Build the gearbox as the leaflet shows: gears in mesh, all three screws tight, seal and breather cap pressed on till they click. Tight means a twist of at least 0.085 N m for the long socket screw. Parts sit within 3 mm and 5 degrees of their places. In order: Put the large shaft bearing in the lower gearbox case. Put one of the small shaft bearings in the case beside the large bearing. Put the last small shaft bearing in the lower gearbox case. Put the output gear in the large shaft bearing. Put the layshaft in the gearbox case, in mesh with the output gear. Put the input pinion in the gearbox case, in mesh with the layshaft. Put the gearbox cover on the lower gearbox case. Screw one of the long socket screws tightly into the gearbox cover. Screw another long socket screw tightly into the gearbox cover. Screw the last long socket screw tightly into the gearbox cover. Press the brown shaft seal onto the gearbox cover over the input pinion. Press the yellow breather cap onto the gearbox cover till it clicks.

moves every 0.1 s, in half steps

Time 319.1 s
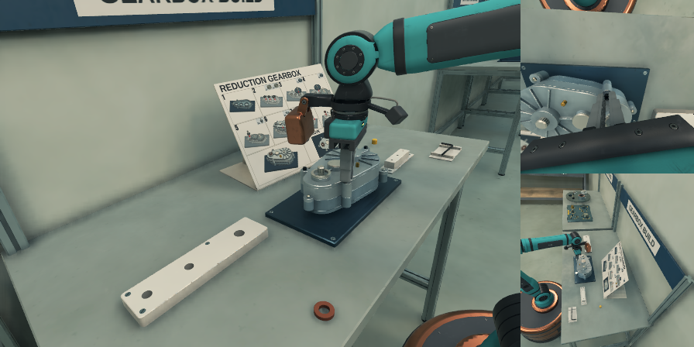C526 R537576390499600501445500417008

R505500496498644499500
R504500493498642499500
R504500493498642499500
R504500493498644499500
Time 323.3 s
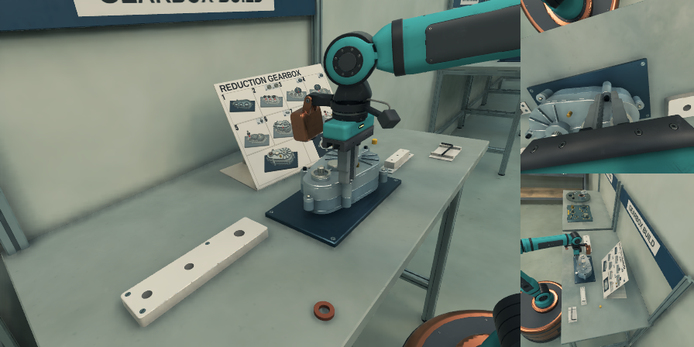C526 R538576390500600501438501422015

R503498499500350500500
R501498498500350500500
R501498498500352500500
R501498498498352499500
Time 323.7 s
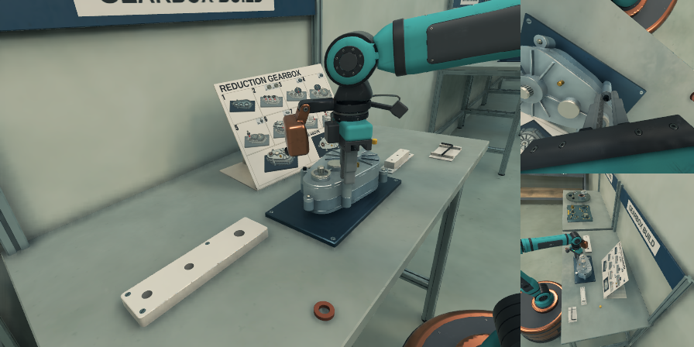C526 R538576390500600501514501401015

R503498499498352499500
R503498499498350499500
R503498499500350500500
R501498498500350500500
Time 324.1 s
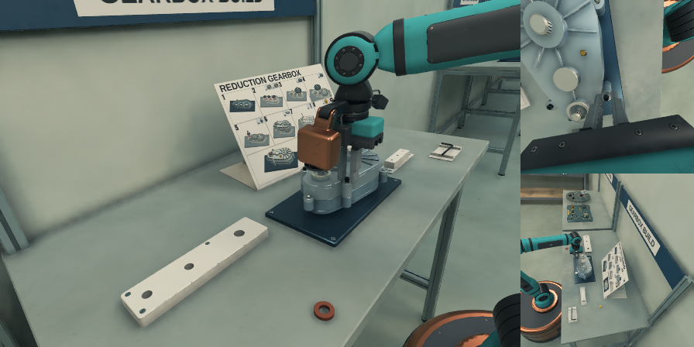C526 R538576390500600500575500433015

R500498500500350500500
R500498500498350499500
R500498500498352499500
R501498498500352500500
